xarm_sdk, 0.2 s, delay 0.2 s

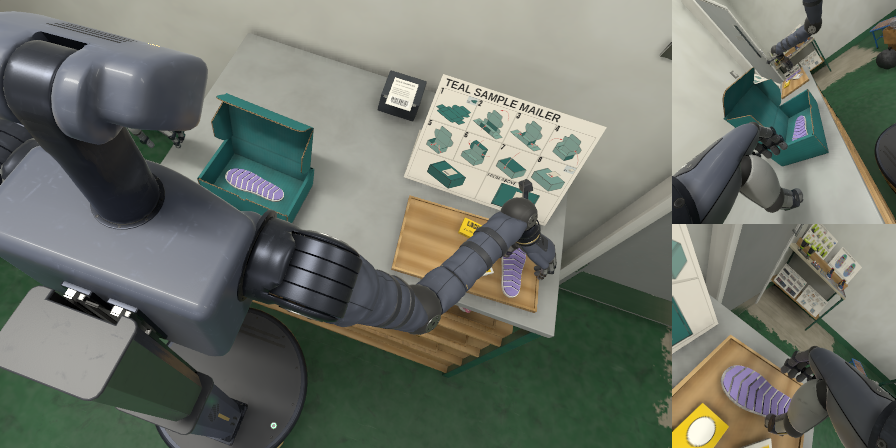R 456 -668 893, 0 0 -100, 3 -100 0, 63, tips 15 8 124, 21 86 125, 4 86 125, -13 86 121, -27 88 109. L 398 271 960, 6 -27 -96, -23 93 -28, 60, tips 15 -9 125, 21 -84 125, 4 -84 125, -13 -85 121, -28 -87 109. Base. Camera -129 -268 1856, 46 7 -88, 32 -94 10
right.set_servo_cartesian([456.0, -668.1, 893.1, -179.9, -0.2, 1.4])
right.set_gripper_position(559)
right.move_thumb(15.2, 7.6, 124.4)
right.move_index(20.9, 85.7, 125.3)
right.move_middle(3.6, 85.8, 125.0)
right.move_ring(-12.7, 85.8, 121.1)
right.move_little(-27.5, 88.2, 109.2)
left.set_servo_cartesian([397.9, 270.8, 959.5, -164.0, 0.0, -166.4])
left.set_gripper_position(534)
left.move_thumb(15.2, -9.0, 124.7)
left.move_index(21.2, -84.2, 124.9)
left.move_middle(3.5, -84.3, 125.3)
left.move_ring(-12.5, -85.4, 121.4)
left.move_little(-27.8, -87.4, 109.3)
base.move(0.0, 0.0, 0.0)

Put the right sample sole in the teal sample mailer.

right.set_servo_cartesian([456.2, -668.5, 849.3, -179.9, -0.3, 0.1])
right.set_gripper_position(561)
right.move_thumb(15.3, 7.5, 124.4)
right.move_index(20.9, 85.5, 125.3)
right.move_middle(3.7, 85.4, 125.1)
right.move_ring(-12.7, 85.9, 121.1)
right.move_little(-27.5, 88.8, 109.5)
left.set_servo_cartesian([397.8, 271.0, 959.6, -164.0, 0.0, -166.4])
left.move_thumb(15.5, -9.5, 124.6)
left.move_index(21.2, -84.0, 124.9)
left.move_middle(3.5, -84.5, 125.3)
left.move_ring(-12.5, -85.5, 121.5)
left.move_little(-27.5, -87.2, 109.2)
